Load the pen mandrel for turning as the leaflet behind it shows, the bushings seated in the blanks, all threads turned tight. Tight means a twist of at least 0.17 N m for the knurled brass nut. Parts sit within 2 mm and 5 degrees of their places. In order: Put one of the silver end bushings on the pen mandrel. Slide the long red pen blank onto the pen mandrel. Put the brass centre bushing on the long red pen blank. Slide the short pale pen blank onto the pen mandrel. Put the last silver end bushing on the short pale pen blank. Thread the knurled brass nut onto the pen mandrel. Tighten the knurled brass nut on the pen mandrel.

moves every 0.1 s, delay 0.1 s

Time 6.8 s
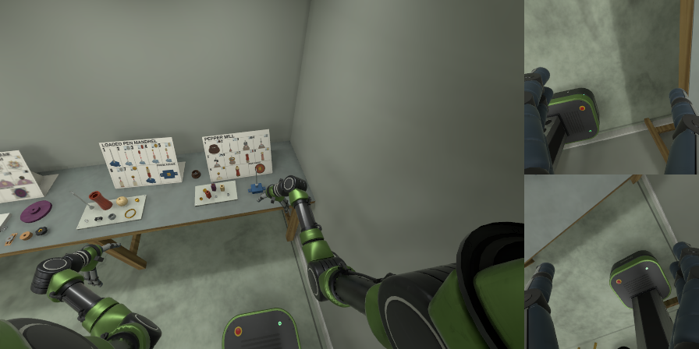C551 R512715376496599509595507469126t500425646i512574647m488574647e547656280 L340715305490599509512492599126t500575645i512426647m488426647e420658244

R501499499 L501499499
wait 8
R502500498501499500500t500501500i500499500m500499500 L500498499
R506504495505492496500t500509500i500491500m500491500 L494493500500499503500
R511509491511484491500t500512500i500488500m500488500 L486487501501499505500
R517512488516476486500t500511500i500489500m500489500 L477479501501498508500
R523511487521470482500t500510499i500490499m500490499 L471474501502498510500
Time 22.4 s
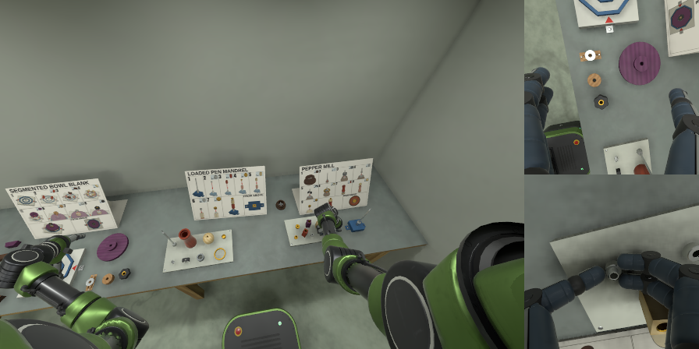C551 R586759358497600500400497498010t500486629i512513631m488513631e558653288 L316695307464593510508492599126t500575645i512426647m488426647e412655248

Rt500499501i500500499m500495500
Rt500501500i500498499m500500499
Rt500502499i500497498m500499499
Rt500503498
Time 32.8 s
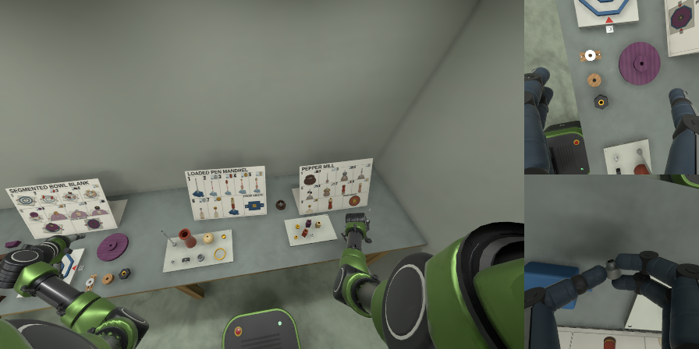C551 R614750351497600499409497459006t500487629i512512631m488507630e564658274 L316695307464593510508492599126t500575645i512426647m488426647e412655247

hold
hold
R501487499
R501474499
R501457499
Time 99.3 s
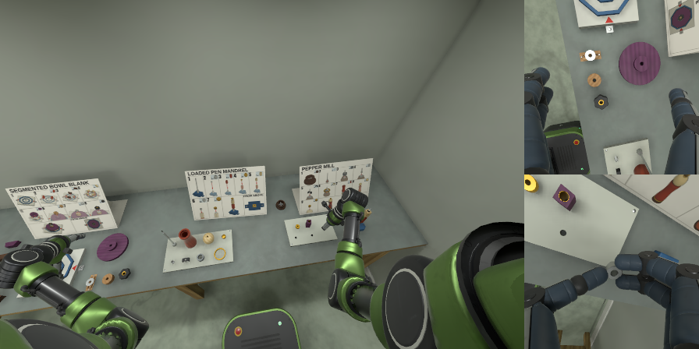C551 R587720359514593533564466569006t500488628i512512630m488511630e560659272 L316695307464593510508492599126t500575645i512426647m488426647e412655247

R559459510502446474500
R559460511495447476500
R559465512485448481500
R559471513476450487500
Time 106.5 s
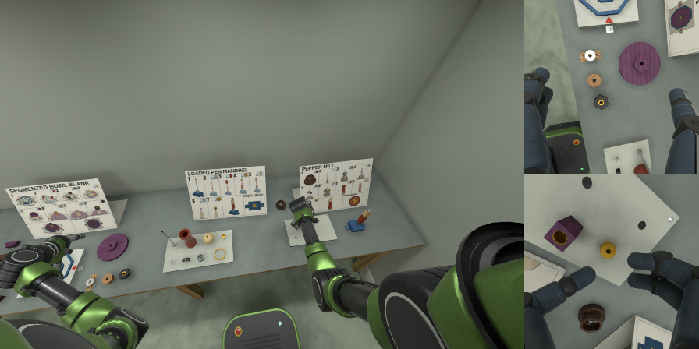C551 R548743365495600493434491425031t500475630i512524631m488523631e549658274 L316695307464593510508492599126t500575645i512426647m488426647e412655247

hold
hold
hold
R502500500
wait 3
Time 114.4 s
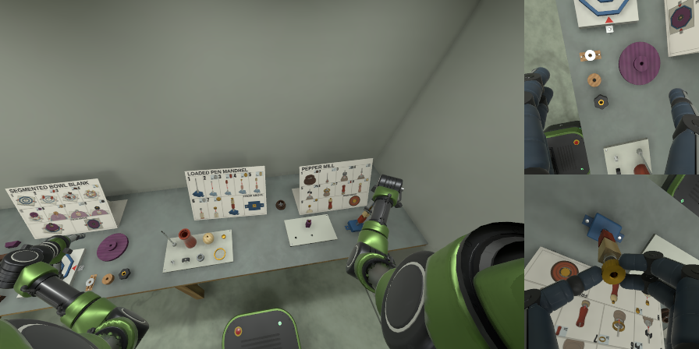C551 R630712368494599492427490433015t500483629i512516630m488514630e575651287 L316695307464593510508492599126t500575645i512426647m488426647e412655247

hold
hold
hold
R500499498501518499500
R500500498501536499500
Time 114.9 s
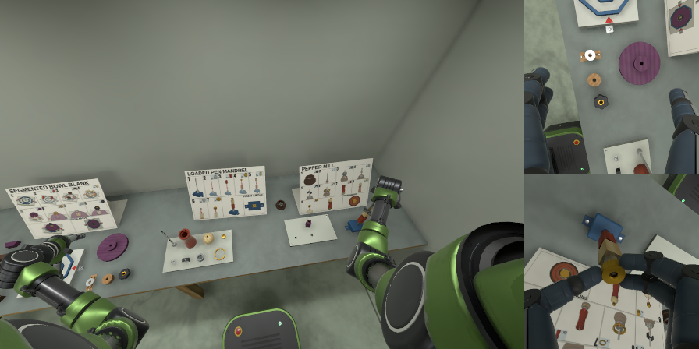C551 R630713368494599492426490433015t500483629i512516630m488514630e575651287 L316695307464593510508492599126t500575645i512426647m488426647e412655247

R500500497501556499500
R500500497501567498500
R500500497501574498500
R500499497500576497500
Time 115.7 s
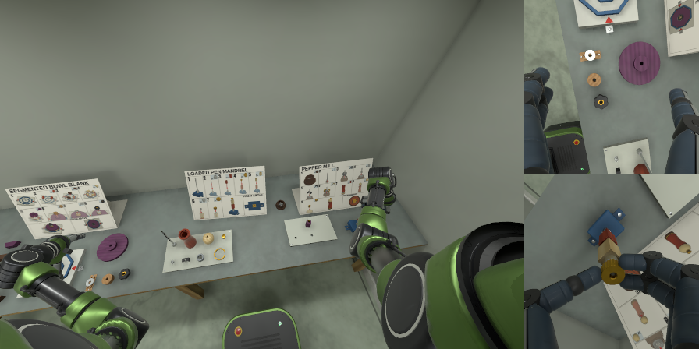C551 R630713368495600506427492568015t500483629i512515630m488514630e580639303 L316695307464593510508492599126t500575645i512426647m488426647e412655247

R499499497498576500500
R499499497499576500500
R498499498499576501500
R498499498499576501500
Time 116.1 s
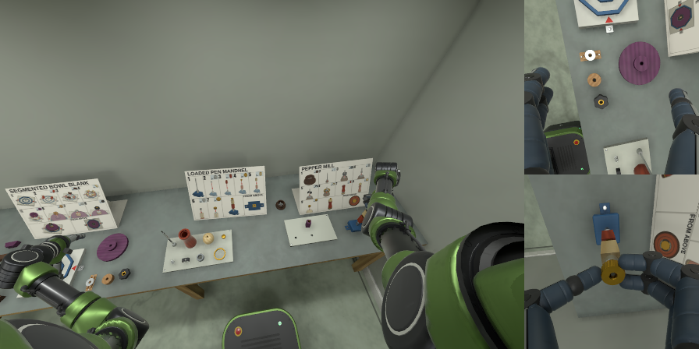C551 R630713368501600507505493600014t500483629i512515630m488514630e589628312 L316695307464593510508492599126t500575645i512426647m488426647e412655247

R498499498499576501500
R499499499500577501500
R499499499500577501500
R499499499500577501500
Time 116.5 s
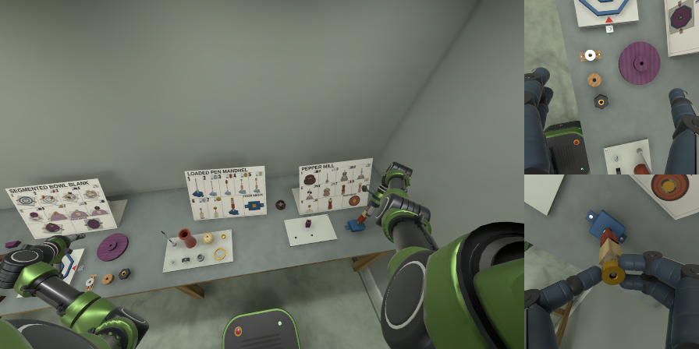C551 R629713368505600503579494561014t500483629i512515630m488514630e594627309 L316695307464593510508492599126t500575645i512426647m488426647e412655247

R499499500501576501500
R499499500501576500500
R500499500501576500500
R500499500501577500500
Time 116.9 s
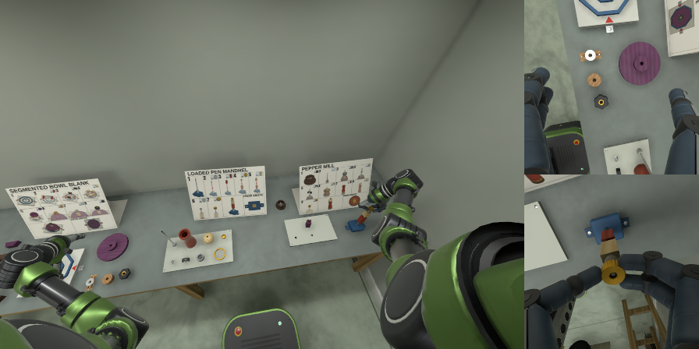C551 R629713368506600498597494479014t500483629i512515630m488514630e590639298 L316695307464593510508492599126t500575645i512426647m488426647e412655247

R500499500501577500500
R501499500502577500500
R501500499502576500500
R501499499502575499500
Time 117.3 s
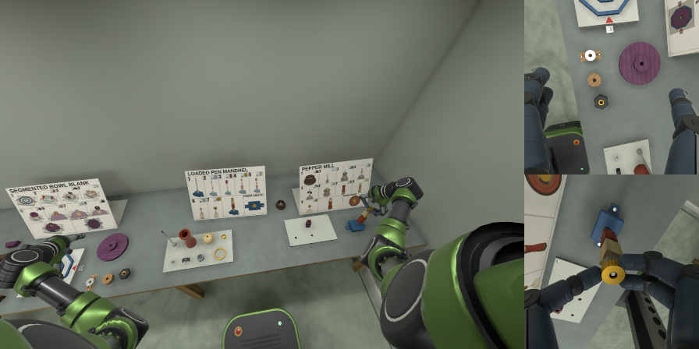C551 R630713368502600494546493411014t500483629i512515630m488514630e582648288 L316695307464593510508492599126t500575645i512426647m488426647e412655247

R501499499501569499500
R501500499501560499500t500505498i500497499m500498499
R501499499501540499500t500502499i500499499m500499499
R501499499501521499500t500499500i500501500m500501500
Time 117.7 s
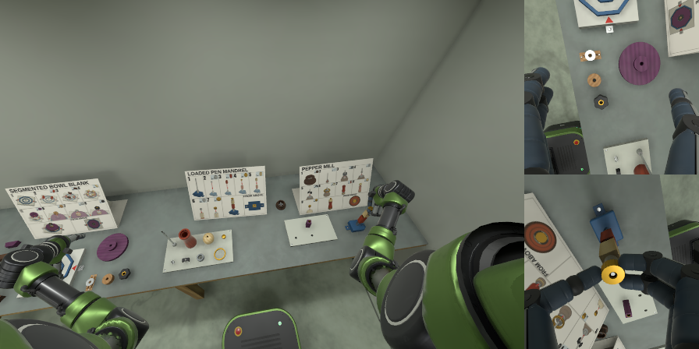C551 R630713368498600494471494404015t500483629i512515630m488514630e576652284 L316695307464593510508492599126t500575645i512426647m488426647e412655247

Rt500498500i500502500m500502500
Rt500497500i500503500m500503500
Rt500496500i500504500m500504500
R500500499500500500500t500495500i500505500m500507500
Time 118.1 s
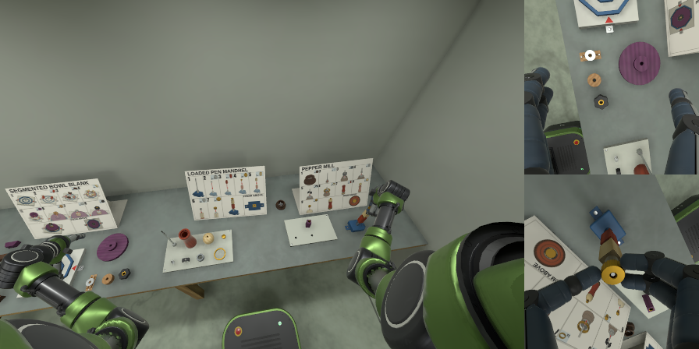C551 R630713368498600495461495408020t500480629i512518630m488517630e575652284 L316695307464593510508492599126t500575645i512426647m488426647e412655247

Rt500497500
Rm500503500
hold
hold
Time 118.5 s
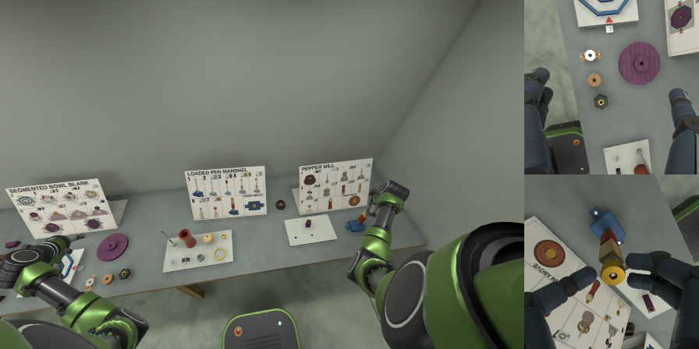C551 R630713368498600495461495408029t500476629i512522630m488523630e575652284 L316695307464593510508492599126t500575645i512426647m488426647e412655247

hold
R500500499500481500500
R500500499500461500500
R500500499500441500500
R500499499500431501500
R500499500501426501500
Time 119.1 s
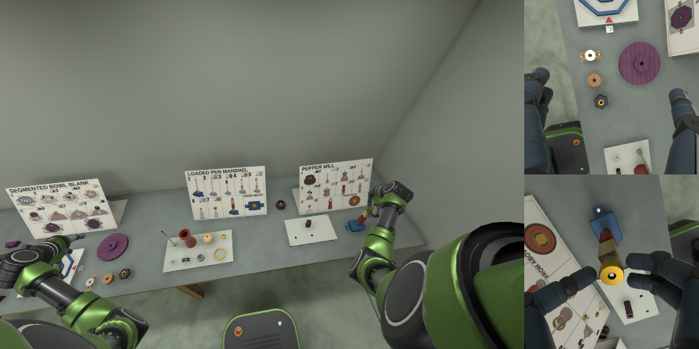C551 R630713368501600493503493400029t500476629i512522630m488523630e579650286 L316695307464593510508492599126t500575645i512426647m488426647e412655247

R500498500501424501500
R499498500501424501500
R499498499501424501500
R499498498500424501500
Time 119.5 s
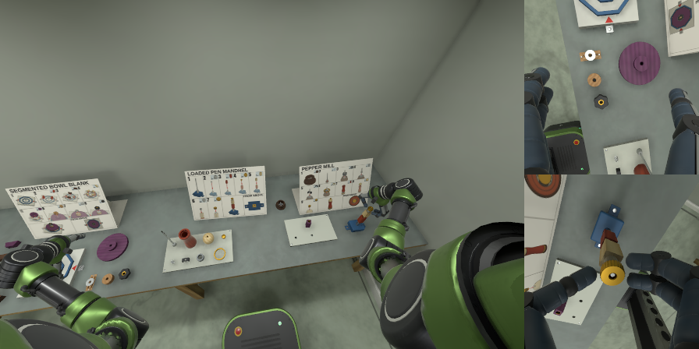C551 R629714368505600496578493438029t500476629i512522630m488523630e587643294 L316695307464593510508492599126t500575645i512426647m488426647e412655247

R499498498499423501500
R500498498499423501500
R499498498499423501500
R499498497499424501500
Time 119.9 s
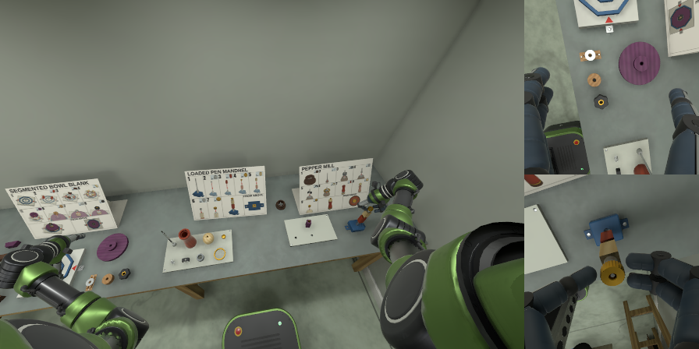C551 R630714368506600502598493520029t500476629i512522630m488523630e594630306 L316695307464593510508492599126t500575645i512426647m488426647e412655247

R499498497499424500500
R499498497499424500500
R500498497499423499500
R500498497499423499500
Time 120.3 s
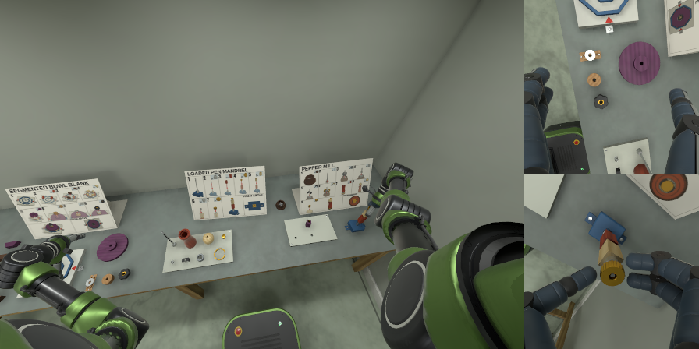C551 R630713368502600506548493587029t500476629i512522630m488523630e592625312 L316695306464593510508492599126t500575645i512426647m488426647e412655247

R500499497499423499500
R501499498499424498500
R501499498499424498500
R502499499500423498500
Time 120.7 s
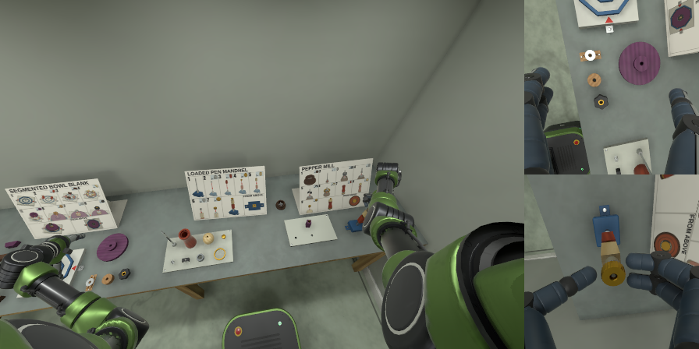C551 R630713368497600506464493593029t500476629i512522630m488523630e583636306 L316695306464593510508492599126t500575645i512426647m488426647e412655247

R501499499500423498500
R501499499500423498500
R501499499501423498500t500504500i500496500m500496500
R501499500501423499500t500505500m500495500
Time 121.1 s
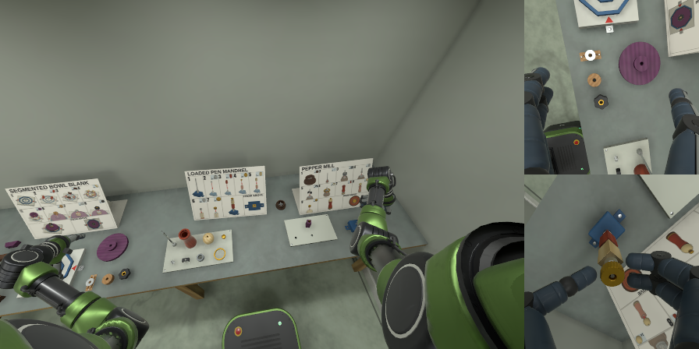C551 R630713368493600501406493532029t500476629i512522630m488522630e576646295 L316695307464593510508492599126t500575645i512426647m488426647e412655247

R502499500502424499500t500505500i500495500
R502499500502429499500t500501500i500495500m500495500
R501499501502437499500t500499499i500495500m500495500
R501499501502457498500i500495500m500495500
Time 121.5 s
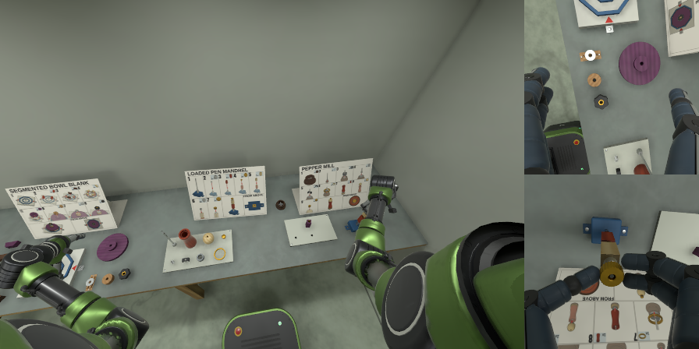C551 R630713368494600496413492450019t500480630i512516630m488517630e574651287 L316695307464593510508492599126t500575645i512426647m488426647e412655247

R501499500502480499500i500495500m500500501
R501499499501511499500t500501500i500499500m500500499
R501499498501536500500t500504499i500498499m500498499
R501500499500557500500t500507497i500497497m500496497
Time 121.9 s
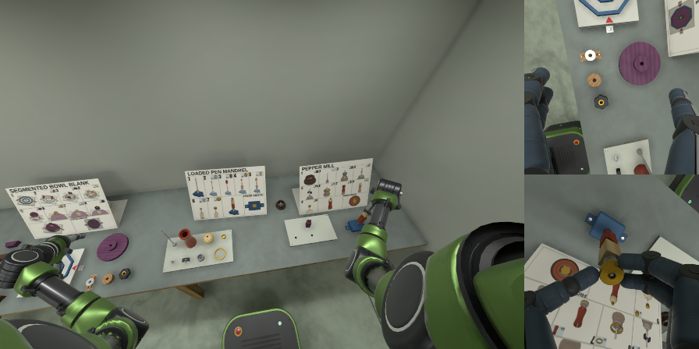C551 R630713368496600496424494435018t500479629i512514631m488515630e574652286 L316695307464593510508492599126t500575645i512426647m488426647e412655248

R502500499500568500500m500496498
R501499499500574499500t500506497i500497498m500496498
R501498498500576499500
R501498498500577499500i500496499m500495498
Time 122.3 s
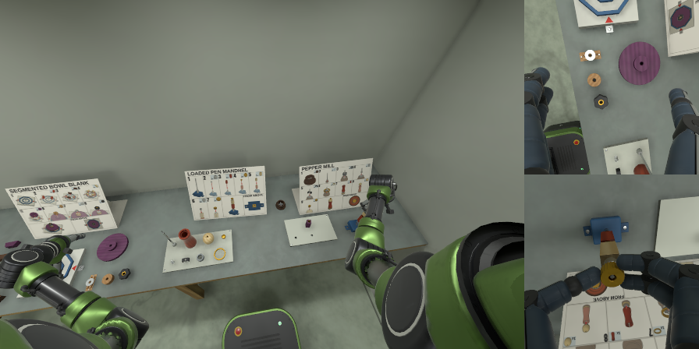C551 R630714368493600501400493505015t500482628i512513629m488514630e575647294 L316695307464593510508492599126t500575645i512426647m488426647e412655247

R501498498499577499500
R501498498498577499500
R500498498498577500500
R500498497499577500500
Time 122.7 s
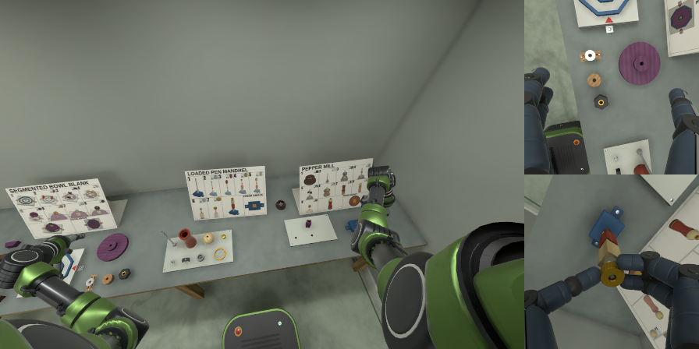C551 R630714368497600506440493580014t500482628i512513630m488514630e582637306 L316695307464593510508492599126t500575645i512426647m488426647e412655247

R500498497499577501500
R500498497499577501500
R499498497499577502500
R499498497499577501500
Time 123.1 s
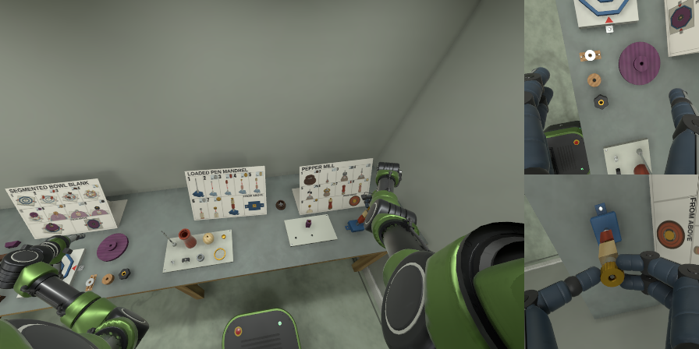C551 R630714368503600506522493597014t500482628i512513630m488514630e591625313 L316695306464593510508492599126t500575645i512426647m488426647e412655247

R499498497500577502500
R499498498500577501500
R499499498501577501500
R499499498501576501500
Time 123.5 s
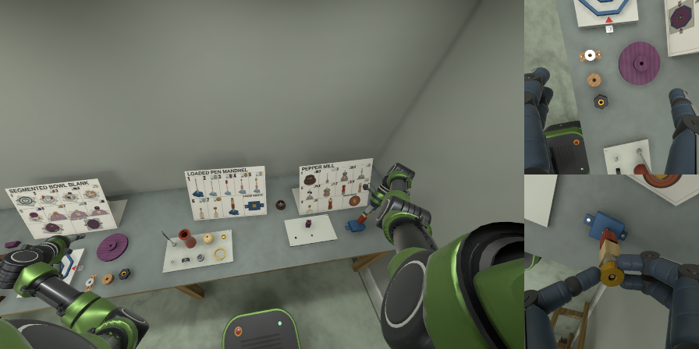C551 R630714368507600502589493545014t500482628i512513630m488514630e594629307 L316695306464593510508492599126t500575645i512426647m488426647e412655247

R499499498502576501500
R499499499502577501500
R499499499502577501500
R499499499502577501500
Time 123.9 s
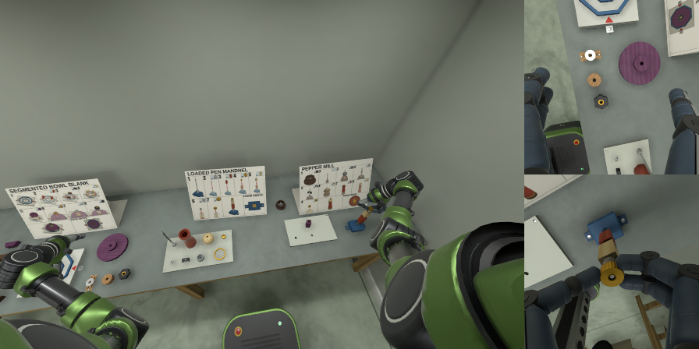C551 R630714368507600496592492461014t500482628i512513630m488514630e589641295 L316695306464593510508492599126t500575645i512426647m488426647e412655247

R499499499502577501500
R499499499502577500500
R499499499502576499500
R500498500502572499500
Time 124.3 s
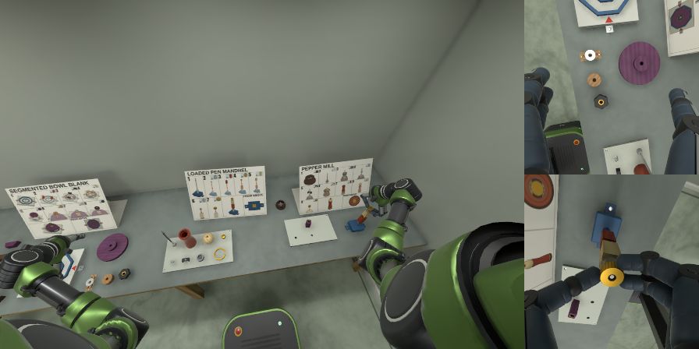C551 R630714368501600492529492405014t500482628i512513630m488514630e580649287 L316695307464593510508492599126t500575645i512426647m488426647e412655247

R500498500502564499500t500504498i500498499m500497499
R500498500503544499500t500501500i500499500m500499500
R500498500502524498500t500499500i500501500m500501500
Rt500498500i500502500m500502500
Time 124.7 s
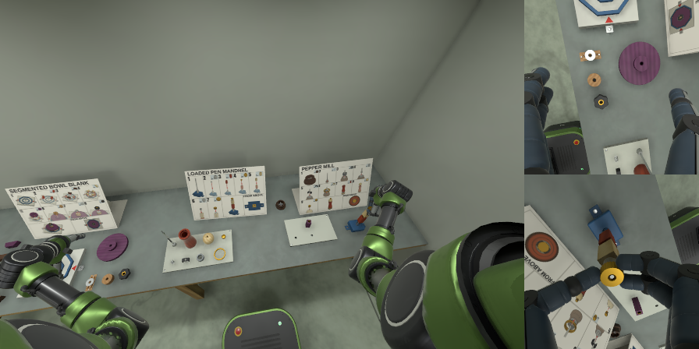C551 R630714368497600494464494407015t500481628i512513630m488514630e575652284 L316695307464593510508492599126t500575645i512426647m488426647e412655247

R500499500t500497500i500504500m500503500
Rt500496499i500504499m500504499
Ri500504499
Rt500500499
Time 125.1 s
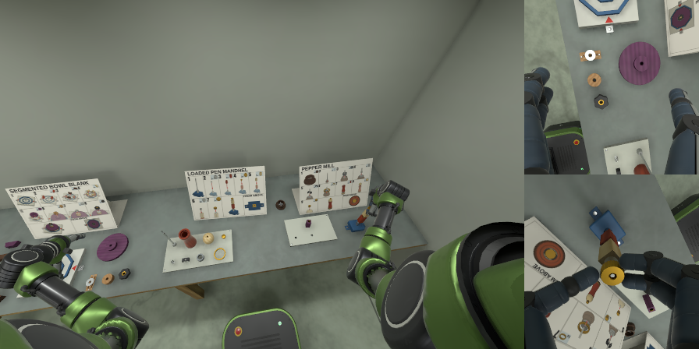C551 R630713368498600495460495409023t500477628i512517630m488518630e575652284 L316695307464593510508492599126t500575645i512426647m488426647e412655247

Rt500501500i500504500m500503500
Rt500500502i500504501m500503501
hold
hold
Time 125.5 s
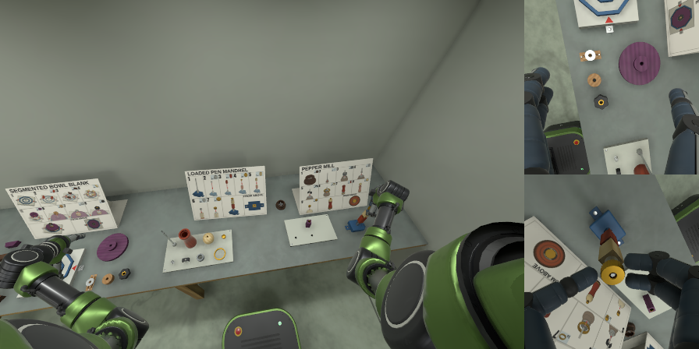C551 R630713368498600495460495408027t500477629i512522630m488521630e575652284 L316695307464593510508492599126t500575645i512426647m488426647e412655247

R500500499500480500500
R499500499500460500500
R500499499500441500500
R500499499500431501500
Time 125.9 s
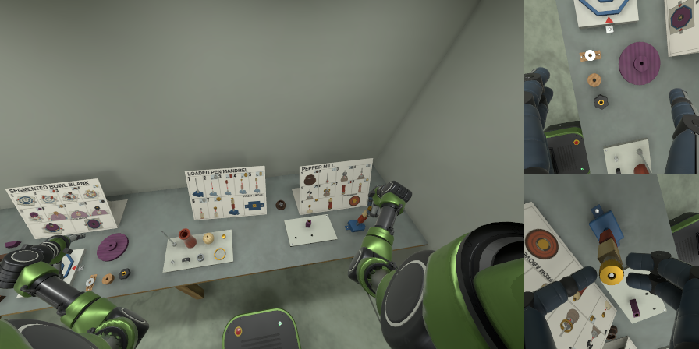C551 R630714368500600493494493400028t500477630i512522630m488522630e577651284 L316695307464593510508492599126t500575645i512426647m488426647e412655247

R500499500501426501500
R500499500501424501500
R500498500501424501500
R500498499500424501500
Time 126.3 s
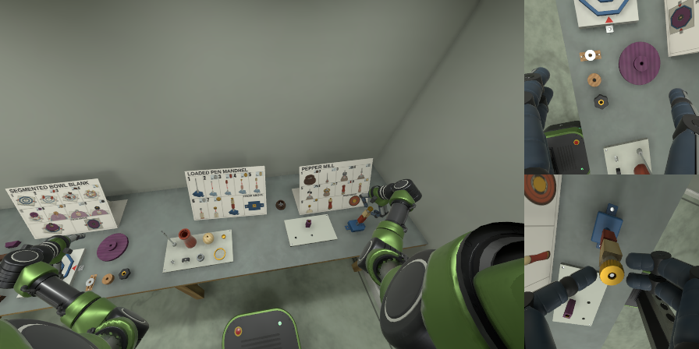C551 R629714368505600495571493430028t500477630i512522630m488522630e585645291 L316695307464593510508492599126t500575645i512426647m488426647e412655247

R499498499500424501500
R499498498500423501500
R499498498499423501500
R499498498499424501500
